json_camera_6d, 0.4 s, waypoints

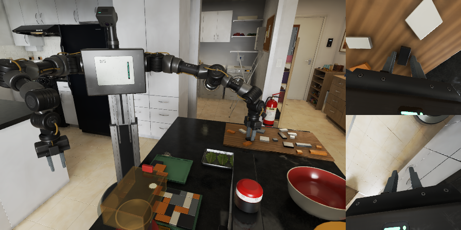R -475 212 792, 0 93 36, 79 -22 57, 30. L 478 135 1180, 0 93 36, 19 36 -92, 38. Base. Camera 1496, 0 -93 -36
{"right": {"position": [-0.475, 0.212, 0.792], "rotation": [-0.608, -0.288, 0.740, 0.794, -0.223, 0.565], "gripper": 0.030}, "left": {"position": [0.478, 0.135, 1.180], "rotation": [0.982, -0.072, 0.173, 0.187, 0.357, -0.915], "gripper": 0.038}, "base": [0.000, 0.000, 0.000]}

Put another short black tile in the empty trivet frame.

{"right": {"position": [-0.476, 0.212, 0.792], "rotation": [-0.608, -0.288, 0.740, 0.794, -0.223, 0.565], "gripper": 0.030}, "left": {"position": [0.477, 0.142, 1.183], "rotation": [0.982, -0.072, 0.172, 0.186, 0.355, -0.916], "gripper": 0.038}, "base": [0.000, 0.000, -0.001]}
